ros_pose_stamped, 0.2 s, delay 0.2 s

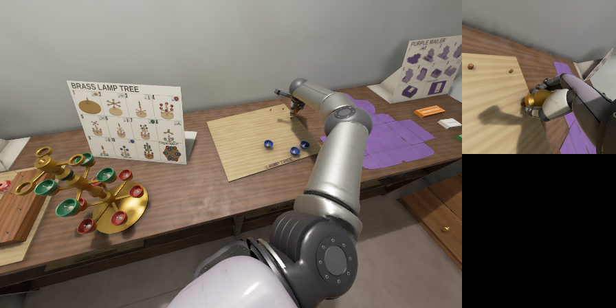R 490 -632 53, 0 0 -100, 27 -96 0, 23, tips 13 21 104, 20 56 105, 5 56 105, -9 34 50. Base. Head -31 54. Camera 114 -41 557, 50 -30 -81, -51 -86 0
pose: {position: {x: 0.4901, y: -0.6322, z: 0.0533}, orientation: {x: -0.991, y: -0.137, z: 0.001, w: 0.002}}
gripper: {position: 0.0226}
thumb: {thumb_x: 0.0131, thumb_y: 0.0212, thumb_z: 0.1044}
index: {index_x: 0.0200, index_y: 0.0563, index_z: 0.1051}
middle: {middle_x: 0.0053, middle_y: 0.0564, middle_z: 0.1055}
ring: {ring_x: -0.0086, ring_y: 0.0338, ring_z: 0.0502}
base: {forward: 0.0000, left: 0.0000, turn_left: 0.000}
head: {pan: -0.538, tilt: 0.941}

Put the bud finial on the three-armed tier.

pose: {position: {x: 0.4904, y: -0.6317, z: 0.0733}, orientation: {x: -0.991, y: -0.137, z: 0.001, w: 0.002}}
gripper: {position: 0.0078}
thumb: {thumb_x: 0.0139, thumb_y: 0.0371, thumb_z: 0.0997}
index: {index_x: 0.0189, index_y: 0.0485, index_z: 0.1030}
middle: {middle_x: 0.0050, middle_y: 0.0465, middle_z: 0.1020}
ring: {ring_x: -0.0087, ring_y: 0.0356, ring_z: 0.0469}
base: {forward: 0.0000, left: 0.0001, turn_left: 0.000}
